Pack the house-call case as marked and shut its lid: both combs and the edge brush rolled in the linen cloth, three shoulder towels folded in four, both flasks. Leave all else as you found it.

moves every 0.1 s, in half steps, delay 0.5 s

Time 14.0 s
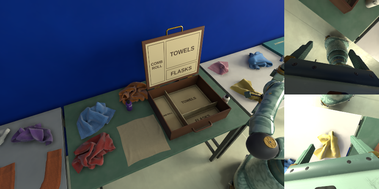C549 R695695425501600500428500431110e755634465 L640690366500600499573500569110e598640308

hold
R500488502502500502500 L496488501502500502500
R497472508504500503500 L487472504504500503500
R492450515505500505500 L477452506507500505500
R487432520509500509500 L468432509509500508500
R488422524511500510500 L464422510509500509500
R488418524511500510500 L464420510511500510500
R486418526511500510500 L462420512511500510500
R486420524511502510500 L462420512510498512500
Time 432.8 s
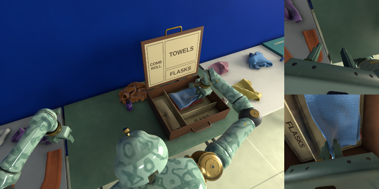C549 R584710425495599512463487592014e617663351 L396685339497600508599504486059e369656274

R500498500492500497500
hold
hold
R502498498500500500503
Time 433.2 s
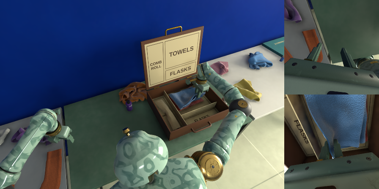C549 R583710426503600492463508592014e607657360 L396685339497600508599504486059e369656274

hold
hold
R501498496
R501498494500500500506
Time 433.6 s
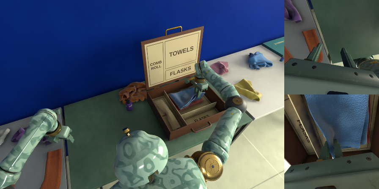C549 R583710426505599487463514592014e603656364 L396685339497600508599504486059e369656274

R503500494
R503500494
hold
R501498496
hold
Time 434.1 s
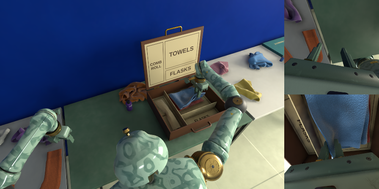C549 R583710425505599487463514592017e603656364 L396685339497600508599504486059e369656274

R500500498500500500503
hold
hold
hold
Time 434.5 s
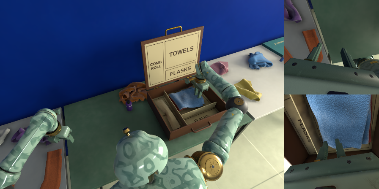C549 R584710425505599487463514592023e604656363 L397685339497600508599504486059e369656274

hold
R505494497504500501500
R511490496510500504506
R519486493515500506500
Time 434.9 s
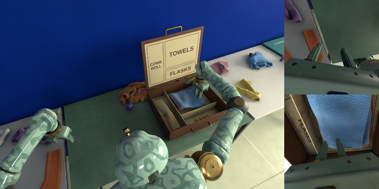C549 R584710424505599487463514592026e604656363 L396685339497600508599504486059e369656274

R524484492519500507511
R524482490521500509500
R524482490521500509505
R526482490519500507500
R526482490519500507505
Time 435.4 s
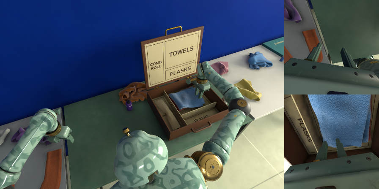C549 R585709424504600492463509592032e606656361 L396685339497600508599504486059e369656274

R524482492521500509500
R524482490521500509505
R526482490519500507500
R526482490519500507505
